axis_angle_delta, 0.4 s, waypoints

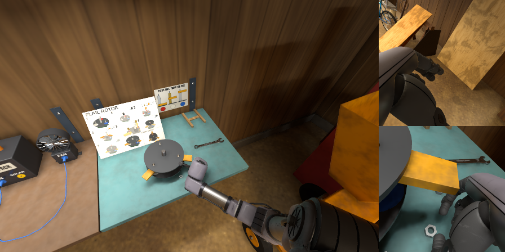R 433 -482 28, 24 9 -97, 9 -99 -7, 16, tips 15 25 109, 23 68 110, 5 44 75, -11 40 66, -27 38 59. L 538 460 522, 71 41 -57, 50 -87 0, 96, tips 15 12 123, 26 -105 124, 5 -106 125, -16 -106 122, -40 -102 103. Base. Head -58 45. Camera 203 -69 854, 37 -60 -71, -85 -53 0

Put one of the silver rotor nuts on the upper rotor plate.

right position: 0.8 0.2 -3.0; rotation: -0.42 -0.26 -0.87 0.4; gripper: 1.6; thumb: 0.0 0.0 0.0; index: 0.0 0.0 0.0; middle: 0.0 0.0 0.0; ring: 0.0 -0.1 0.0; little: 0.0 0.0 0.0
left position: 0.0 0.0 0.0; thumb: 0.0 0.0 0.0; index: 0.0 0.0 0.0; middle: 0.0 0.0 0.0
